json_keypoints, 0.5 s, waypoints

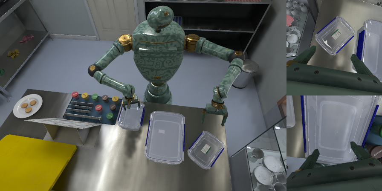R 417 -185 101, 6 1 -100, 28 -96 1, 98. L 577 363 230, 50 -4 -87, -9 -100 0, 110. Base. Camera 1062 34 1204, -57 -10 -82, -9 99 -7
{"right": {"points": [410.5, -185.5, 221.2, 400.4, -127.9, 100.9, 433.7, -241.1, 101.8]}, "left": {"points": [516.8, 367.7, 333.6, 570.9, 297.8, 229.7, 582.3, 427.3, 229.8]}, "base": [0.0, 0.0, 0.000]}

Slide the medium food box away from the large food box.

{"right": {"points": [478.3, -192.6, 209.7, 480.7, -130.8, 91.1, 514.6, -243.8, 91.6]}, "left": {"points": [518.3, 367.6, 333.4, 572.2, 297.7, 229.4, 583.6, 427.2, 229.5]}, "base": [0.3, 0.5, 0.000]}
